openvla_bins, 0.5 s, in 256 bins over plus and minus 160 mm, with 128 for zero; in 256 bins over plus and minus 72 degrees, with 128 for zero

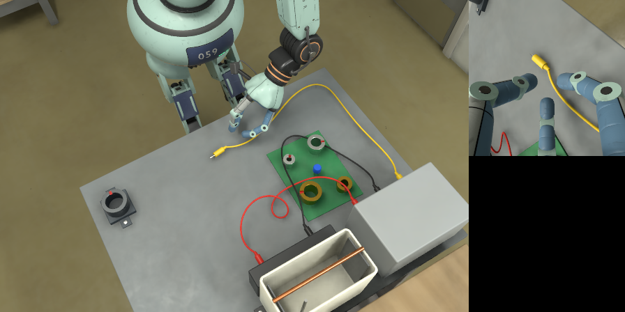R 11 -71 1149, -54 71 45, 62 -4 79, 26, tips 0 -21 147, 18 11 147, -18 11 147. Base. Camera 1028, -5 -48 -87

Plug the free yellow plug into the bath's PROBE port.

110 146 130 129 140 150 47 128 128 128 128 128 128 128 128 128 128 128 128
